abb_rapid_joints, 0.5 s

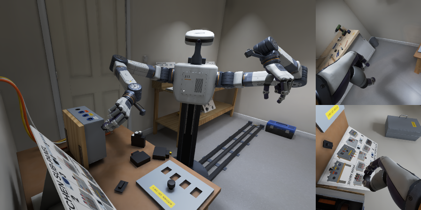R joints 111 47 -124 98 18 -45 38, 728 -299 213, 64 -58 -51, 73 67 16, 20, tips 15 27 124, 24 60 126, 7 64 126, -10 41 59, -22 40 54. L joints 113 64 -81 114 74 -105 73, 499 330 339, 0 0 -100, -87 -50 0, 26, tips 15 -19 125, 15 -75 125, 6 -43 74, -10 -40 66, -22 -39 59. Torso joints 636. Base. Camera 1222 20 497, -92 -22 -32, -25 97 4
T_ROB_R: MoveAbsJ [110.8,47.0,-124.1,98.0,17.7,-45.5,38.0], vmax, fine, tool0;
T_ROB_R: g_MoveTo 20.1;
T_ROB_R: Set_thumb [15.0,26.8,124.5];
T_ROB_R: Set_index [23.9,60.2,125.8];
T_ROB_R: Set_middle [6.6,63.8,125.6];
T_ROB_R: Set_ring [-9.9,41.2,59.2];
T_ROB_R: Set_little [-21.6,40.0,54.1];
T_ROB_L: MoveAbsJ [113.0,64.1,-80.6,114.4,74.4,-105.3,72.9], vmax, fine, tool0;
T_ROB_L: g_MoveTo 25.5;
T_ROB_L: Set_thumb [14.8,-18.6,124.6];
T_ROB_L: Set_index [15.2,-74.8,125.2];
T_ROB_L: Set_middle [6.1,-43.5,74.1];
T_ROB_L: Set_ring [-10.3,-39.6,65.8];
T_ROB_L: Set_little [-21.9,-39.3,59.1];
Set_torso [636.2];
Set_base [0.0,0.0,0.0];

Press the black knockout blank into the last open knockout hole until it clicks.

T_ROB_R: MoveAbsJ [115.3,56.5,-125.5,102.4,3.5,-30.4,16.4], vmax, fine, tool0;
T_ROB_R: g_MoveTo 5.4;
T_ROB_R: Set_thumb [15.8,33.4,123.3];
T_ROB_R: Set_index [23.3,56.4,124.6];
T_ROB_R: Set_middle [6.5,61.9,123.9];
T_ROB_R: Set_ring [-9.9,41.3,58.9];
T_ROB_R: Set_little [-21.3,40.1,54.2];
T_ROB_L: MoveAbsJ [113.0,64.0,-80.6,114.4,74.4,-105.4,72.9], vmax, fine, tool0;
T_ROB_L: g_MoveTo 25.8;
T_ROB_L: Set_thumb [15.0,-18.4,124.6];
T_ROB_L: Set_index [15.2,-74.6,125.2];
T_ROB_L: Set_middle [5.8,-43.8,73.7];
T_ROB_L: Set_ring [-10.3,-39.7,65.9];
T_ROB_L: Set_little [-21.6,-39.2,59.1];
